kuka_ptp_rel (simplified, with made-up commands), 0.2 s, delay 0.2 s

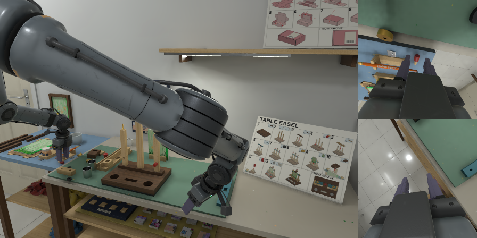R joints 54 40 -83 62 -53 15 17, 512 -233 101, 0 53 -85, 100 0 0, 49. L joints 13 31 20 47 -38 -67 -57, 391 618 22, -7 13 -99, -90 -44 1, 38. Torso joints 605. Base. Camera 3 -685 605, 67 68 -29, 71 -70 0

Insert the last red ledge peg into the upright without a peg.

L: PTP_REL {A1 0.37, A2 0.06, A3 -0.36, A4 -0.89, A5 0.55, A6 0.54, A7 -0.47}
